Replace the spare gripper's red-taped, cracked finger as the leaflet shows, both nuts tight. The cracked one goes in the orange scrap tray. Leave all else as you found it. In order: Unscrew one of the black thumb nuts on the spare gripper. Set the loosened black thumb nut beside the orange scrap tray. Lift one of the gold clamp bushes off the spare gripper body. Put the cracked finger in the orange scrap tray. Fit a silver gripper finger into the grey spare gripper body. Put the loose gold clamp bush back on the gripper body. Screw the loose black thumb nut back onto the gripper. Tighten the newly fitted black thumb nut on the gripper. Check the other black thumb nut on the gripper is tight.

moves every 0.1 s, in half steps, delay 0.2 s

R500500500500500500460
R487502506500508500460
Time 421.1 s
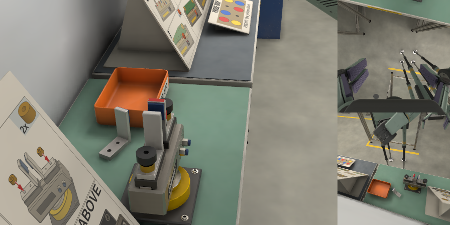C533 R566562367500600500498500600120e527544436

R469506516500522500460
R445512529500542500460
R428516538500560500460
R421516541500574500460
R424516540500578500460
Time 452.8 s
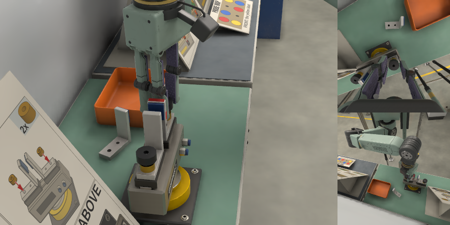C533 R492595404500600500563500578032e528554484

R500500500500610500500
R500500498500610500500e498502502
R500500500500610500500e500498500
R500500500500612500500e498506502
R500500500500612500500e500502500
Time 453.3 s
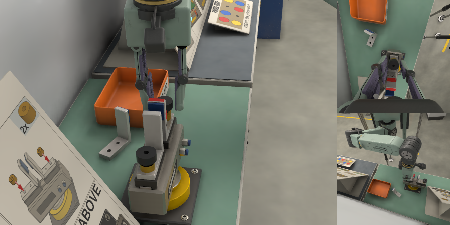C533 R493594404500600500599500487032e529554484

R500500498500610500500e496506499
R498500500500612500500e500498500
R498500500500612500500e500500500
R500500500500610500500e502496500
R500500500500612500500e500502500
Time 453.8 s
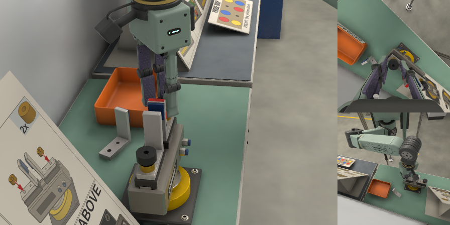C533 R492594404500600500541500409032e528554484

R500500500500612500500e502496500
R500500500500612500500e500500500
R500500500500612500500e496506499
R500500500500614500500e498504500
R498500500500612500500
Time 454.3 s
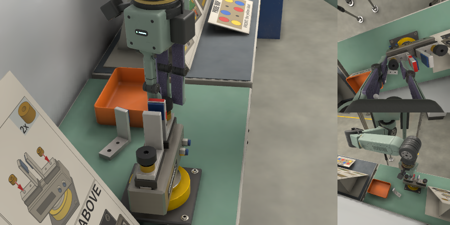C533 R492594404500600500444500417032e529554484

R500500502500612500500e506490499
R500500502500604500500e504494501
R500502500500566498500
R500500500500526498500
R500500500500504500500
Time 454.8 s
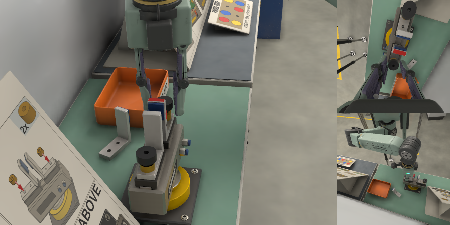C533 R492594404500600500400500499032e529553484

hold
R500500500500500500468
R500498500500500500500
R500500500
R500500500
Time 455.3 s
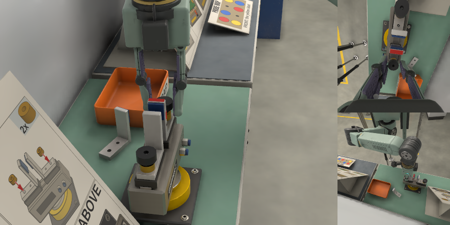C533 R492594404500600500400500504029e530552484

hold
hold
hold
hold
R500500500500492500500
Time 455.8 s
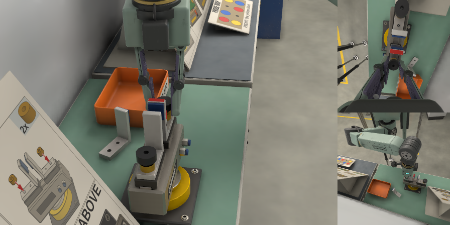C533 R492594404500600500400500504024e530552484

R500500500500458500500
R500500500500420500500
R500498500500400500500
R500498500500396500500e478540497
R500498500500394500500
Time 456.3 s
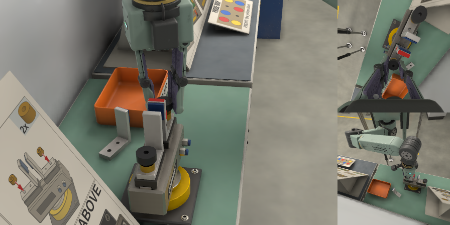C533 R492594404500600500406500465024e528555484

R500498500500396500500
R500498500500396500500e492514497
R500498500500394500500e498504500
R500498500500394500500e498504500
R500498500500396500500e502496500
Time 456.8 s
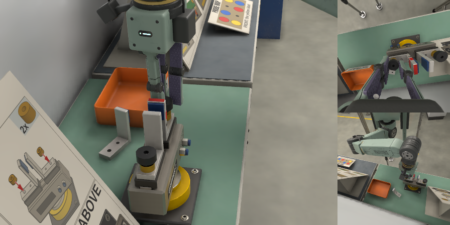C533 R492594404500600500475500403024e524563483

R500498500500396500500
R500496500500396500500e502496500
R500496500500396500500e500500500
R500496500500394500500e504494503
R500496502500394500500e502496500
